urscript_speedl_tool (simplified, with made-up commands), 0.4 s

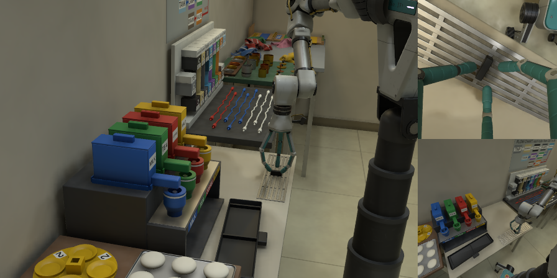R 260 706 1500, 0 100 0, -24 0 -97, 36, tips 0 -25 199, 21 12 200, -21 12 199. Base. Camera 742, 1 37 93, 100 -3 0

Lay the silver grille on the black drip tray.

speedl(in_tool([-0.001, 0.001, 0.033, 0.00, 0.00, 0.00]), a=5)
rq_move(203)
set_thumb([0.000, 0.000, 0.000])
set_index([0.000, 0.000, 0.000])
set_middle([0.000, 0.000, 0.000])
set_base([0.000, 0.000, 0.000])
